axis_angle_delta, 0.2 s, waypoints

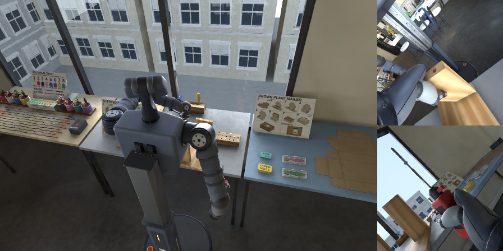R 239 -275 897, 86 51 7, 48 -83 27, 0, tips 24 33 125, 21 46 112, 6 33 95, -8 32 95, -26 44 104. L 389 22 1040, 1 -2 -100, 100 -9 1, 11, tips 15 -30 124, 22 -56 125, 8 -56 125, -12 -57 122, -29 -56 109. Base. Camera -691 -459 2225, 69 27 -67, 29 -95 -8

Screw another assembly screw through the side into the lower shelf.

right position: -0.1 0.0 0.0; rotation: -0.68 0.73 -0.04 0.2; thumb: -0.3 2.1 -0.5; index: -0.1 -1.4 -0.8; middle: 0.1 -0.7 -1.7; ring: 0.2 -0.7 -1.0; little: 0.9 -0.8 -0.6
left position: -1.2 -1.1 0.3; rotation: 0.11 0.11 0.99 7.5; gripper: 0.0; thumb: 0.8 -5.4 -3.5; index: -0.3 2.7 -1.5; middle: -0.3 1.6 -0.9; ring: 0.1 0.8 -0.3; little: 0.1 0.4 -0.1
base: 0.0 0.0 0.0
